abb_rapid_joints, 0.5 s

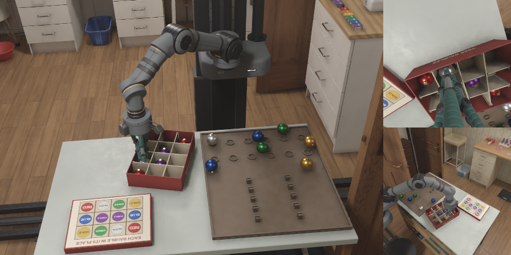R joints 3 46 55 70 -17 64 15, 521 -359 65, 0 1 -100, -99 -15 0, 9. Torso joints 774. Base. Camera 1796 -216 1164, -79 3 -61, 7 100 -4
MoveAbsJ [2.9,46.4,55.0,70.4,-17.2,64.2,14.5], vmax, fine, tool0;
g_MoveTo 9.1;
Set_torso [773.9];
Set_base [0.0,0.0,0.0];

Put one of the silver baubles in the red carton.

g_MoveTo 22.3;
Set_base [0.0,0.1,0.0];
